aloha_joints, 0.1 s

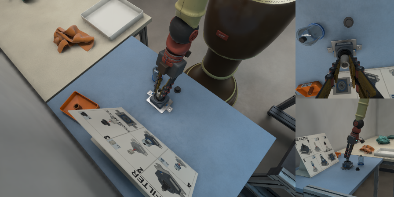R joints 0 39 14 112 5 -5 -4, 617 -1 100, 33 -1 -94, 1 100 0, 25. Torso joints 347. Base. Camera 847 224 717, -25 -35 -90, -72 69 -6
[-0.001, 0.681, 0.243, 1.962, 0.082, -0.090, -0.070, 0.19, 0.347, 0.000, 0.000, 0.000]

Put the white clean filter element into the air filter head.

[-0.001, 0.705, 0.257, 1.946, 0.060, -0.110, -0.048, 0.00, 0.347, 0.000, 0.000, 0.000]
